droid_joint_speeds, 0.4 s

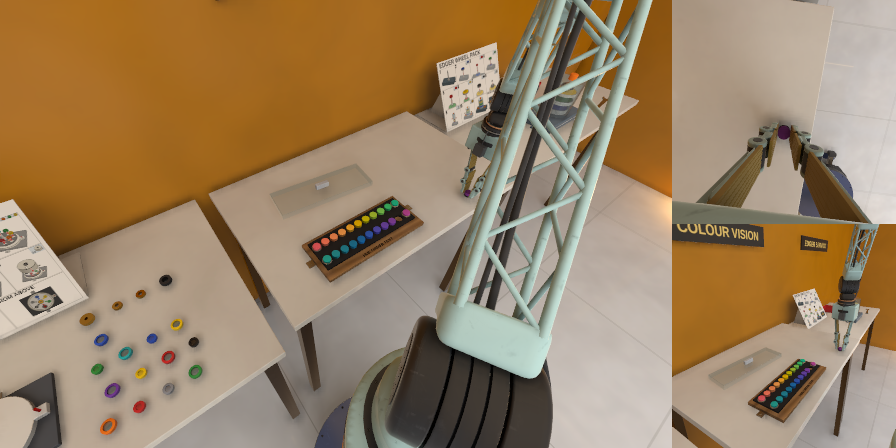R joints 60 51 100 0 29 -150, 429 -695 895, 0 0 -100, -100 0 0, 23. Torso joints 218. Camera 44 164 1645, 53 -38 -76, -58 -81 0

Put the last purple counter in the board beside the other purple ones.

[-0.09, -0.18, 0.19, 0.00, -0.01, 0.09, 1.00, 0.000]
